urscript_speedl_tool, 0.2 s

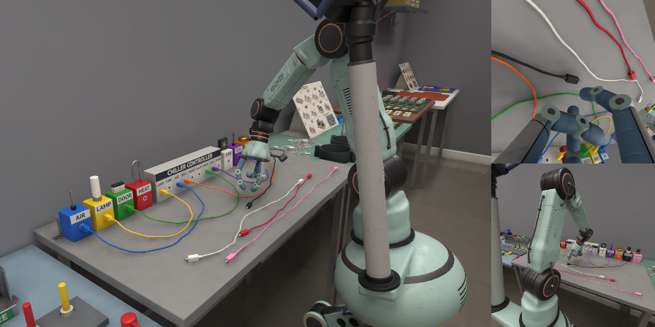R 17 471 1075, -19 91 -37, -41 -42 -81, 28, tips 0 28 102, 16 10 147, -17 10 147. Base. Camera 1354, 0 34 94, 100 -1 0

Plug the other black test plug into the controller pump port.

speedl(in_tool([0.009, 0.027, 0.020, 0.03, 0.01, -0.07]), a=5)
rq_move(204)
set_thumb([0.000, 0.000, 0.000])
set_index([0.000, 0.000, 0.000])
set_middle([0.000, 0.000, 0.000])
set_base([0.000, 0.000, 0.00])
